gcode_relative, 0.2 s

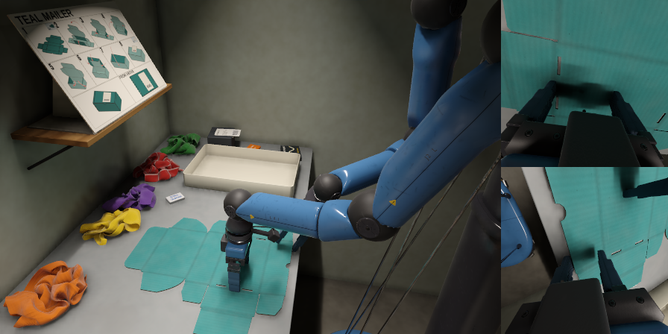R 370 -82 846, 42 -1 -91, 91 -2 42, 45. L 488 53 835, 0 0 -100, -3 -100 0, 94. Base. Camera 338 738 1548, 15 -86 -48, -98 -18 1

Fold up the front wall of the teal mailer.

T1 G91 G1 X6.0 Y-0.7 Z7.7
T2 G91 G1 X0.0 Y0.0 Z0.0 A0.0 B0.0 C0.0 S94.0
